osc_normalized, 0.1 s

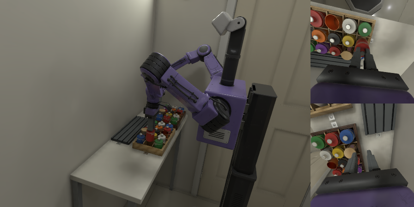R 501 -339 123, 0 0 -100, 100 3 0, 30. L 392 46 132, 0 0 -100, -3 100 0, 15. Base. Camera 38 1037 677, 31 -88 -36, -93 -36 9

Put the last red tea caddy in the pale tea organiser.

[0.000, 0.000, 0.000, 0.000, 0.000, 0.000, 0.36, 0.000, 0.000, 0.000, 0.000, 0.000, 0.000, 0.81, 0.000, 0.000, 0.000]
